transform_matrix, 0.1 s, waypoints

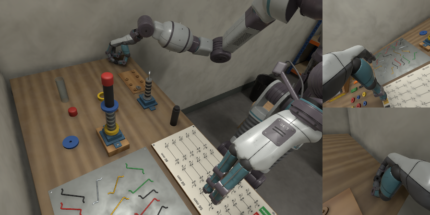R 483 -699 7, 29 18 -94, 56 -83 1, 10, tips 25 36 133, 26 77 135, 9 55 86. L 584 143 256, 0 0 -100, -100 0 0, 119, tips 21 13 152, 30 -130 154, 6 -130 154. Base. Camera 874 216 644, -46 -56 -69, -83 55 11
right matrix: 0.778 0.558 0.288 0.483 0.527 -0.830 0.185 -0.699 0.342 0.008 -0.940 0.007; gripper: 0.010; thumb: 0.025 0.036 0.133; index: 0.026 0.077 0.135; middle: 0.009 0.055 0.086
left matrix: 0.000 -1.000 0.000 0.584 -1.000 0.000 0.000 0.143 0.000 0.000 -1.000 0.256; gripper: 0.119; thumb: 0.021 0.013 0.152; index: 0.030 -0.130 0.154; middle: 0.006 -0.130 0.154
base: 0.000 0.000 0.000

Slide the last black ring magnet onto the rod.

right matrix: 0.693 0.676 0.250 0.484 0.635 -0.737 0.231 -0.649 0.341 -0.001 -0.940 0.041; gripper: 0.006; thumb: 0.025 0.037 0.132; index: 0.027 0.073 0.134; middle: 0.009 0.055 0.083
left matrix: 0.001 -1.000 0.000 0.584 -1.000 -0.001 0.000 0.143 0.000 0.000 -1.000 0.256
